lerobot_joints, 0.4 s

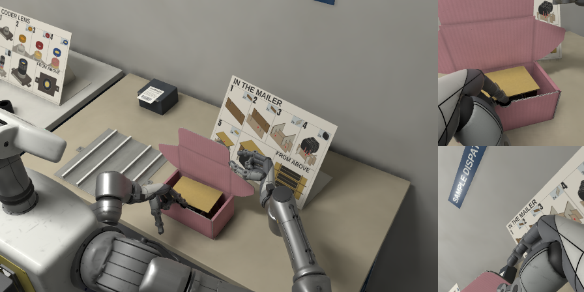R joints 27 67 -34 114 154 -9 5, 606 -173 258, 2 100 0, 100 -2 2, 16, tips 15 28 134, 16 73 135, 7 47 80, -11 44 71. L joints 14 14 -56 132 -5 -88 77, 442 -49 94, 1 -51 -86, -100 -4 1, 71, tips 9 8 134, 16 -111 135, 7 -47 80, -11 -43 71. Torso joints 797. Base. Camera -270 -674 1257, 61 39 -68, 53 -85 -1
{"right_j1.pos": 27.4, "right_j2.pos": 67.0, "right_j3.pos": -34.2, "right_j4.pos": 113.7, "right_j5.pos": 154.2, "right_j6.pos": -9.1, "right_j7.pos": 4.9, "right_grip.pos": 15, "right_thumb_x.pos": 14.9, "right_thumb_y.pos": 28.1, "right_thumb_z.pos": 133.6, "right_index_x.pos": 16.4, "right_index_y.pos": 73.1, "right_index_z.pos": 134.8, "right_middle_x.pos": 7.2, "right_middle_y.pos": 47.0, "right_middle_z.pos": 80.0, "right_ring_x.pos": -10.8, "right_ring_y.pos": 43.8, "right_ring_z.pos": 70.9, "left_j1.pos": 13.9, "left_j2.pos": 13.9, "left_j3.pos": -55.7, "left_j4.pos": 132.4, "left_j5.pos": -4.9, "left_j6.pos": -88.0, "left_j7.pos": 77.4, "left_grip.pos": 69, "left_thumb_x.pos": 9.0, "left_thumb_y.pos": 8.5, "left_thumb_z.pos": 133.5, "left_index_x.pos": 16.3, "left_index_y.pos": -110.8, "left_index_z.pos": 134.7, "left_middle_x.pos": 6.7, "left_middle_y.pos": -46.9, "left_middle_z.pos": 80.0, "left_ring_x.pos": -11.0, "left_ring_y.pos": -43.1, "left_ring_z.pos": 70.8, "t1.pos": 797.4, "forward.pos": 0.0, "left.pos": 0.0, "turn_left.pos": 0.0}

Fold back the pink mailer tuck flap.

{"right_j1.pos": 32.5, "right_j2.pos": 65.4, "right_j3.pos": -40.9, "right_j4.pos": 116.8, "right_j5.pos": 147.4, "right_j6.pos": -2.2, "right_j7.pos": 11.3, "right_grip.pos": 13, "right_thumb_x.pos": 14.7, "right_thumb_y.pos": 28.7, "right_thumb_z.pos": 134.2, "right_index_x.pos": 16.1, "right_index_y.pos": 73.1, "right_index_z.pos": 135.3, "right_middle_x.pos": 6.2, "right_middle_y.pos": 46.6, "right_middle_z.pos": 80.3, "right_ring_x.pos": -10.8, "right_ring_y.pos": 43.6, "right_ring_z.pos": 71.4, "left_j1.pos": 13.8, "left_j2.pos": 13.9, "left_j3.pos": -55.7, "left_j4.pos": 132.3, "left_j5.pos": -4.9, "left_j6.pos": -87.9, "left_j7.pos": 77.4, "left_grip.pos": 68, "left_thumb_x.pos": 8.6, "left_thumb_y.pos": 8.5, "left_thumb_z.pos": 133.7, "left_index_x.pos": 16.3, "left_index_y.pos": -110.9, "left_index_z.pos": 134.9, "left_middle_x.pos": 6.8, "left_middle_y.pos": -47.1, "left_middle_z.pos": 79.5, "left_ring_x.pos": -11.0, "left_ring_y.pos": -43.1, "left_ring_z.pos": 70.9, "t1.pos": 798.0, "forward.pos": 0.1, "left.pos": 0.0, "turn_left.pos": 0.0}
